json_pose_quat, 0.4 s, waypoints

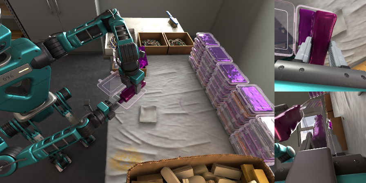R 417 287 134, 1 100 0, 0 0 -100, 37. L 463 328 212, 0 17 -98, 100 0 0, 42. Camera 729 -4 698, -38 52 -77, 77 64 5
{"right": {"position": [0.417, 0.287, 0.134], "rotation": [0.705, -0.709, 0.003, -0.001], "gripper": 0.037}, "left": {"position": [0.463, 0.328, 0.212], "rotation": [0.061, -0.705, -0.704, -0.062], "gripper": 0.042}}

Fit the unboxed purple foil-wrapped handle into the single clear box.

{"right": {"rotation": [0.706, -0.708, 0.003, -0.001], "gripper": 0.032}, "left": {"position": [0.464, 0.327, 0.191], "gripper": 0.039}}
